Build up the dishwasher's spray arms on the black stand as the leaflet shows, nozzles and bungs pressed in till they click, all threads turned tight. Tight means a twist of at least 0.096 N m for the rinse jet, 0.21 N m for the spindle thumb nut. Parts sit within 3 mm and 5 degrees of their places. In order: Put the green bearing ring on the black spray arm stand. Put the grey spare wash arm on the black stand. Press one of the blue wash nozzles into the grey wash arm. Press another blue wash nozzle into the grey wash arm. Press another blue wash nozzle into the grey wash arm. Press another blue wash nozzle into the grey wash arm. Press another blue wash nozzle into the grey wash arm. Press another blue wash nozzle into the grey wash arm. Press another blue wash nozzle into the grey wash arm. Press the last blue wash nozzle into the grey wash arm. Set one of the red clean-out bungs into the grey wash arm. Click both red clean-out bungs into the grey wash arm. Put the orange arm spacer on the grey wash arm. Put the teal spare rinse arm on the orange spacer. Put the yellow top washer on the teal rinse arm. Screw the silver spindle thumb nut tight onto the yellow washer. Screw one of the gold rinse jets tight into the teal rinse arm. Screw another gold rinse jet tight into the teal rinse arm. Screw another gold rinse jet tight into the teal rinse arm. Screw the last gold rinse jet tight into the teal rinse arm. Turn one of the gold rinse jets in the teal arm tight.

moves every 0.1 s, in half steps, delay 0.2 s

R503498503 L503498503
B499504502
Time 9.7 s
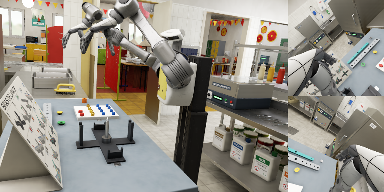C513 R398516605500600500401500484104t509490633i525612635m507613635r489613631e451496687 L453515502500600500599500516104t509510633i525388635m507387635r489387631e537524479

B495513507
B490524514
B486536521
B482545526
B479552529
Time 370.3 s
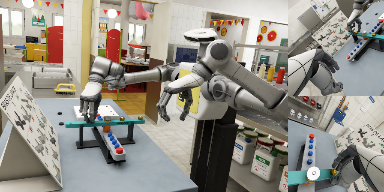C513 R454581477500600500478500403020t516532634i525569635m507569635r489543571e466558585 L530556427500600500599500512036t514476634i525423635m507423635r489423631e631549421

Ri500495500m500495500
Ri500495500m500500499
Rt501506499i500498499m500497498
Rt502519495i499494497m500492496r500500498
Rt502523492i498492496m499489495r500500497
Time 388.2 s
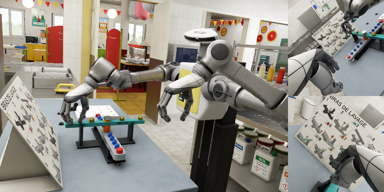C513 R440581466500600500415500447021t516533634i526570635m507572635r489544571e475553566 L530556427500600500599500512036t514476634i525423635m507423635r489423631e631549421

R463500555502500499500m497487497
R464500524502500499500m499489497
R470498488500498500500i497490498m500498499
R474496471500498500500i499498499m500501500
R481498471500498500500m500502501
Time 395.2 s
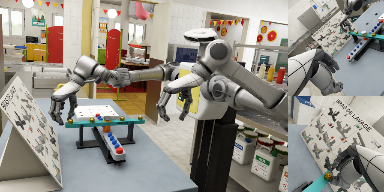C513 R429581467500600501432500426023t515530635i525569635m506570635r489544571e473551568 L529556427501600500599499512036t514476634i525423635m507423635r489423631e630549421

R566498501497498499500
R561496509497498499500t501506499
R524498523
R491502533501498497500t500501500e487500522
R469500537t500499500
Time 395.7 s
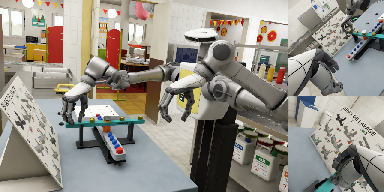C513 R441580466499600500435499424022t515532634i525570635m506570635r489544571e472555571 L531556426500600501599500512036t514476634i525423635m507423635r489423631e631550421

R458500541502500499500t500499500m499497500
R453500541500500500500m498491498
R464498512500500500500m499491498
R478498481500498500500i498491499m500498500
R487496466i500497500m500501500
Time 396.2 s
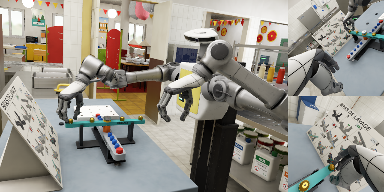C513 R432581474500600500436500423024t515532634i526574636m507569635r489544571e468555578 L530556427500600500599500512036t514476634i525423635m507423635r489423631e631549421

R491498469501498502500i500499500
R503498475i500501500
R518496480498498501500
R530498482
R541498478498496501500t500502500
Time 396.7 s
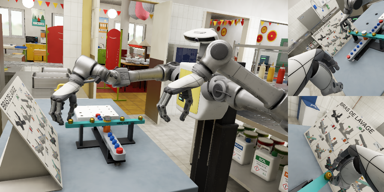C513 R429581467500600501438500422023t515530634i526569635m506569635r489544571e473551569 L530556427500600500599500512036t514476634i525423635m507423635r489423631e630549421

R554498490
R568498504499496498500t500501500
R572498509
R544496515500500500500
R495500527500500500500
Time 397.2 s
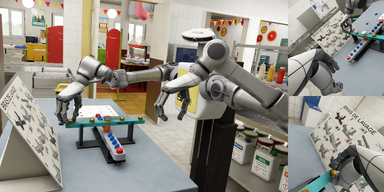C513 R437581467500600500441500419022t515532634i526570635m506570635r489544571e471553572 L529556427501600500599499512036t514476634i525423635m507423635r489423631e630550421

R465502532499498498500
R450502538e488492519
R441502542502502499500m499499500
R449504519502502499500m496492498
R473500485500500500500i497493499m499496499
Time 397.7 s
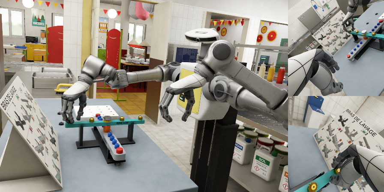C513 R436580471500600500443500418026t515532634i527572636m508577637r489544571e469555576 L531556426500600500599500512036t514476634i525423635m507423635r489423631e631549421

R491496465i499496499
R494496466501498502500
R506496476i501500500m500501500
R522496483499498503500i500501500
R532498484498496501500
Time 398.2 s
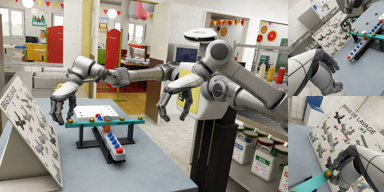C513 R429581467501600501444501417021t515531634i525568635m507569635r489544571e472551570 L530556427500600500599500512036t514476634i525423635m507423635r489423631e630550421

R539498483
R535500502
R531500520
R528500517
Rt499496500
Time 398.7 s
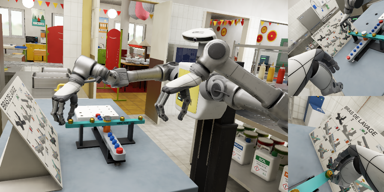C513 R430581468499600501445500416016t516537633i525569635m507570635r489544571e472551570 L528556427501600500599499512036t514476634i525423635m507423635r489423631e630550421

hold
Rt500499500
R496500506t500501500
hold
Rt500502500i500498500m500497500
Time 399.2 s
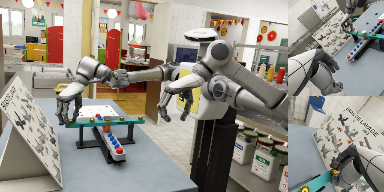C513 R434581468500600500445500416023t515531634i525570635m507570635r489544571e471554573 L530556427501600500599499512036t514476634i525423635m507423635r489423631e631549421

R504498500t501504500i500496500m500496500
R504498500m500496500
R503498501t500501500i500496500m500495500
Rt500499500i500496500m500495500
Ri500496500m500495500
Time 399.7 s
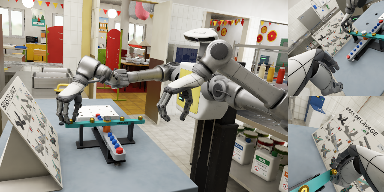C513 R434581469500600500445500416016t516534634i525566635m507566635r489544571e471553573 L530556427500600500599500512036t514476634i525423635m507423635r489423631e631549421

Rt500499500i500501500m500495500
Ri500501500m500498500
Rt501512497i499494498m500496498r500500499
Rt502524492i498488496m499491494r500500497
R503498503500508500500t502523492i498488496m499490494r500500497
R503498503500522500500t502521493i498490496m500491495r500500497
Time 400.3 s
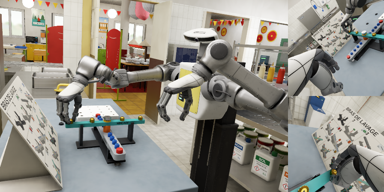C513 R434581468500600500445500416011t516534634i525563635m507560635r489544571e471553573 L530556427500600500599500512036t514476634i525423635m507423635r489423631e631549421

R503498501500530500500t502522492i498488496r500500497
R503498501500534500500t502524491i498487495m500490495r500500497
R503498501500534500500t503528489i497486495m499489495r500500497
R503498501500536500500t503529488i496486494m499487494r500501497e513492478
R503498501500536500500t503529488r500501497
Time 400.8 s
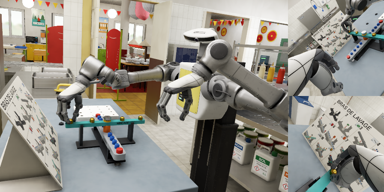C513 R434581469500600500427500431009t516535634i527562635m507560634r489544565e472554571 L530556427500600500599500512036t514476634i525423635m507423635r489423631e631549421

R504498500501534502500t503529488i497485494m499489494r500501497
R504498500501536502500t503529488r500501498
R506498498500536500500t503529488m499491495r500501499
R505498496500536500500t503529488i496484493m499496498r500502499
R505498496500536500500t503529488i495484493m500498499
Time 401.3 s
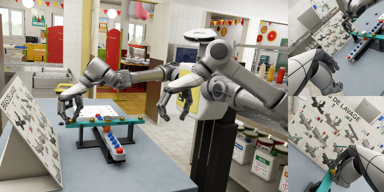C513 R434581469500600500409500458006t516536634i527562635m506554632r489545561e475553566 L530556427500600500599500512036t514476634i525423635m507423635r489423631e630550421

R503498497500528500500t503529488
Rt503529488m500497499
Rt503529488i496483493
Rt503529488
Rt503529488
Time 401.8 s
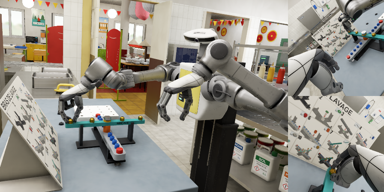C513 R434581469501600500402501478007t516536634i526563635m506555632r489547560e479552560 L530556427500600500599500512036t514476634i525423635m507423635r489423631e630550421

R503498501500500500500t503529488m500497499
Rt503529488
Rt502529488
Rt502529487m500498499
Rt501518494i497489496m500499500
R503498497498502501500t500503499i499498499
R504498494498504501500t500499500i500501500m500501500
hold
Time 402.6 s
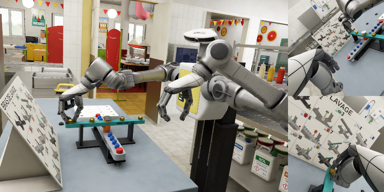C513 R434581469500600501402501478007t516536634i526563635m506555633r489547560e479552560 L530556427500600500599500512036t514476634i525423635m507423635r489423631e631550421

Rt500500499i500501500m500502500
Ri500501500m500502500
R503492497t500497500i500505500m500506501
R503476497t499494500i500509500m501516502r500498504
R506456500t499494501i500507500m501518503r500499505
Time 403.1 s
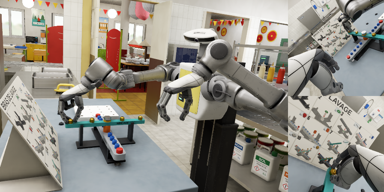C513 R434581469500600500402500480012t516533633i526565635m506556632r489547560e480552559 L530556427500600500599500512036t514476634i525423635m507423635r489423631e630550421

R513444506500496500500t500498501i500503500m501512502r500499506
R518448513500490500500t500501501m500502501r500499506
R525462516500478500500t500502500i499499500
R532478518500470500500t500502500r500498504
R534488517500466500500m500499500r500499502
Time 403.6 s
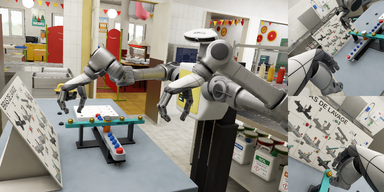C513 R437570469500600500403500474028t515528635i526572635m507573635r489545568e479547560 L530556427500600500599500512036t514476634i525423635m507423635r489423631e631549421

R537492518500464500500
R539492518499464498500e475502537
R539494518501466497500e479498536
R539496518501464497500e482502532
R537498518501464497500
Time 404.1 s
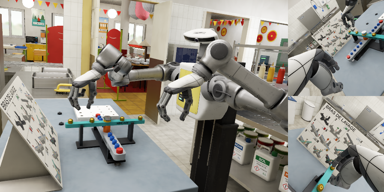C513 R447567473499600500417499444026t515530634i525572635m507572635r489544571e472550571 L530556427500600500599500512036t514476634i525423635m507423635r489423631e631549421

R537496518499464498500
R537496518499464498500
R539498518499464498500
R537500518499464498500
R536500516502464499500
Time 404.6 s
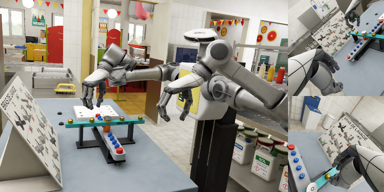C513 R457567478499600500440500420026t515530634i525572635m507572635r489544571e467552579 L530556427500600500599500512036t514476634i525423635m507423635r489423631e630549421

R537500518502464499500
R539500518499464498500
R539500518499464498500
R537502518499464498500
R536502516501466497500
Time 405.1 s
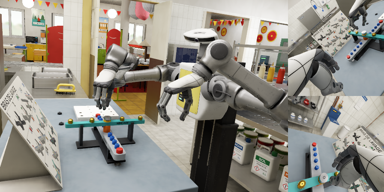C513 R467567482499600500471500404026t515530634i525572635m507572635r489544571e465555585 L530556427500600500599500512036t514476634i525423635m507423635r489423631e630550421

R536504516501466497500
R539504518500464500500
R539506518500464500500
R536510516499466498500
R532518516501470497500
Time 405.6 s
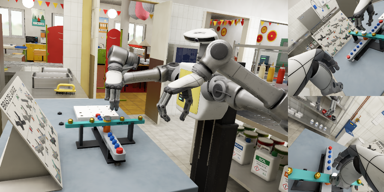C513 R477568486499600500504500400026t515530634i525572635m507572635r489544571e464557589 L530556427500600500599500512036t514476634i525423635m507423635r489423631e630550421

R526528514501478497500
R518542508500488500500
R508546505
R504536505
R503524503
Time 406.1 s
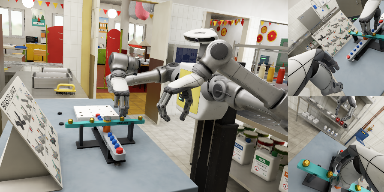C513 R484577488499600500525500403026t515530634i525572635m507572635r489544571e464563591 L530556427500600500599500512036t514476634i525423635m507423635r489423631e630549421

hold
hold
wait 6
Rt500503500i500498500m500497500
Rt501505500i500495500m500495500
Rt501505500m500495500
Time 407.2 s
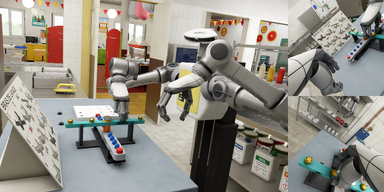C513 R484581488500600500524500403026t515530634i525572635m507572635r489544571e465567592 L530556427500600500599500512036t514476634i525423635m507423635r489423631e630549421

Rt501505500i500495500m500495500
Rt500500499i500495500m500495500
Rt500499500i500495500m500495500
Ri500499500m500494500
Rm500494500
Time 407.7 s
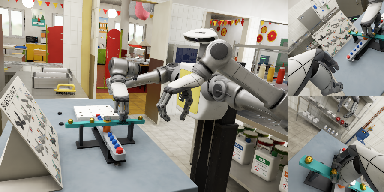C513 R484581489500600500524500403014t516534635i525565636m507564636r489544571e465567592 L530556427500600500599500512036t514476634i525423635m507423635r489423631e630549421

Rt501510497i499495498m500497498
Rt502520494i499490497m499493496r500500497
Rt503525491i498488496m499490494
R501498504t502522492i498489496m499491495r500500497
R501498504500504500500t502523492i497488496m499490495r500500497
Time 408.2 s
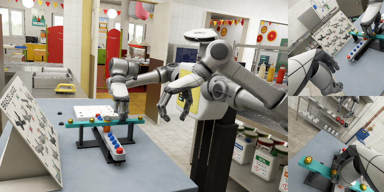C513 R484581489500600500524500403010t516535634i526562635m507560635r489544569e465567592 L530556427500600500599500512036t514476634i525423635m507423635r489423631e630549421

R503498503500518500500t502523492r500500497
R505498502500530500500t502523492i497487495m500490495r500500497
R503498503500532500500t502526490i497485494m500489494r500501497
R503498503500534500500t503529488i497484493m500488493r500501497
R503498503500534500500t503530487i497483493m499487493r500501497
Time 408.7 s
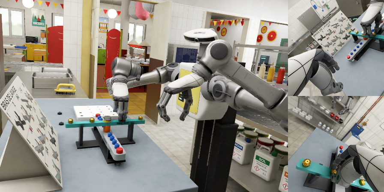C513 R484581489500600500509500400009t516536634i526563636m506560635r489544564e465567592 L530556427500600500599500512036t514476634i525423635m507423635r489423631e630549421

R505498502500534500500t503530487r500501498
R505498502500536500500t503530487r500501499
R505498502500536500500t503529488r500502499
R503498501500536500500t502529488
R503498501501536502500t502529488
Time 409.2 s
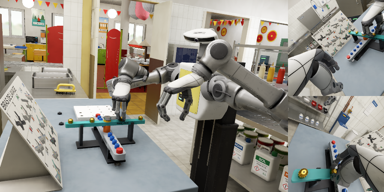C513 R484581489500600500478500403007t516537634i528562635m505559634r489546561e466569591 L530556427500600500599500512036t514476634i525423635m507423635r489423631e630550421

R503498501501534502500t502529488
R503498501500534500500t502529488
R501498502500536500500t502529488
R501498502500532500500t502529488m501486493
R501498502500520500500t502529488
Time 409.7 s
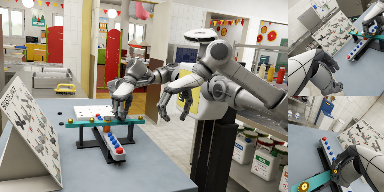C513 R484581489500600500448500414008t516537634i527560635m505561635r489547560e468569586 L530556427500600500599500512036t514476634i525423635m507423635r489423631e631549421

Rt502529488m500484492
Rt502529488m499485493
Rt502529488m500484492
R501498502502504499500t502529488m501484492
R501498502500516500500t502528488e502490489
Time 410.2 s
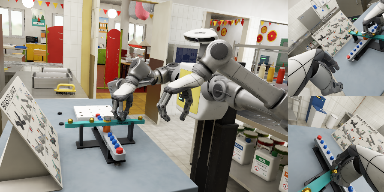C513 R484581489500600500439499421007t516537634i527560635m505562635r489547560e469569584 L530556427500600500599500512036t514476634i525423635m507423635r489423631e630549421

R503498501500526500500t502529488m499485493e498476488
R503498501499530498500t502529488e497466486
R503498501499528498500t502529488e496462489
Rt502529488
Rt502528488m498483492
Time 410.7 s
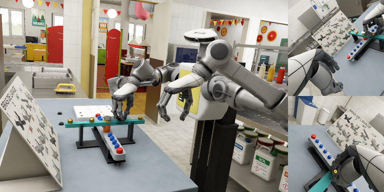C513 R484581489500600500425500434008t516537634i527559635m508564636r489547560e468565581 L530556427500600500599500512036t514476634i525423635m507423635r489423631e630549421

Rt502528488
R500498504500502500500t502528488m498482491
Rt502528488
Rt503528488m497483492
Rt501519493i497492497m498488495
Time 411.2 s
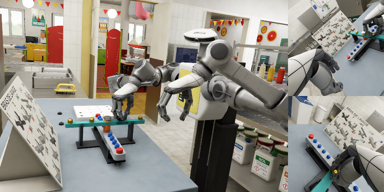C513 R484581489499600500423500437008t516537634i527558634m509564636r489547560e468562581 L530556427500600500599500512036t514476634i525423635m507423635r489423631e630549421

Rt500505499i499498499m500497499e498492501
R499500503499502498500t500499500i500501500m501501500e496484501
Rm501501500
Rt500500499i500501500
Rt500500499i500501500m501501500
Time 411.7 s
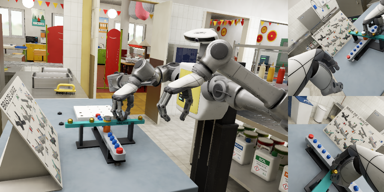C513 R484581489500600500422500437011t516535634i528560635m508565636r489547560e467560581 L530556427500600500599500512036t514476634i525423635m507423635r489423631e630549421

R501494504t500497500i500503500m501504500
R503480503t499494500i501510500m500509500r500498504e494468500
R501462504t498491500i499515499m499510499r500497507e489438504
R496444506t498490500i499514500m498509499r500497507e488426509
R485434512t499494501i498508501r500499506e487416516
R467436521500498500500m499502500r500500504e484428532
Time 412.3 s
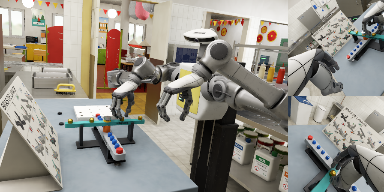C513 R484577489500600500422500437028t515528634i528571635m509574636r489545564e466553582 L530556427500600500599500512036t514476634i525423635m507423635r489423631e630549421

R447442531e483452545
R434448535500496500500t500501500i499500500
R429454539500496500500r500500501
R431458539500496500500
R441468535500496500500
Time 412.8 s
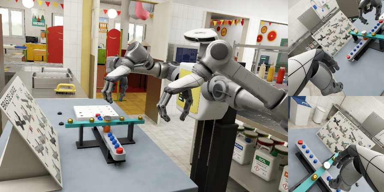C513 R473562494500600500423500436040t514522635i526579636m507579635r489544571e462537591 L530556427500600500599500512036t514476634i525423635m507423635r489423631e630550421

R449474530500496500500
R460480524
R472488517
R483492511
R492494507
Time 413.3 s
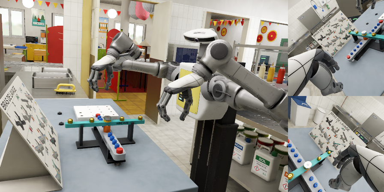C513 R457553502500600500426501433040t514523634i525579636m507579635r489544571e459534602 L530556427500600500599500512036t514476634i525423635m507423635r489423631e631550421

hold
hold
hold
hold
hold
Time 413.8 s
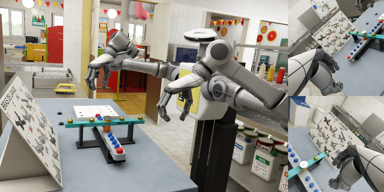C513 R455552504500600500426500433040t514523634i525579636m507579635r489544571e459533604 L530556427500600500599500512036t514476634i525423635m507423635r489423631e631550421

hold
hold
hold
hold
hold
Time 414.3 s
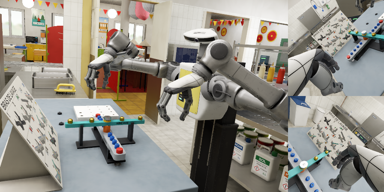C513 R455553504500600500425500433040t514523634i525579636m507579635r489544571e459533604 L530556427500600500599500512036t514476634i525423635m507423635r489423631e631550421

done
